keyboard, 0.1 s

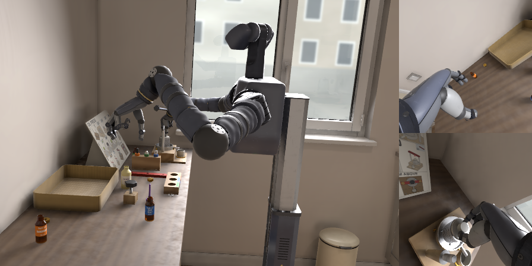R -175 534 2294, -1 100 1, -41 -1 91, 11, tips 16 29 124, 16 64 126, 7 45 62, -10 43 56, -22 42 51. L -217 307 1260, 0 100 0, 100 0 -4, 73, tips 15 -3 125, 24 -91 126, 7 -91 125, -10 -40 66, -22 -39 60. Base. Camera 682, 1 22 98, 100 -6 0

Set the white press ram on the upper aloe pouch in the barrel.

R> x11 thumb -1 -6 2 index -1 7 2
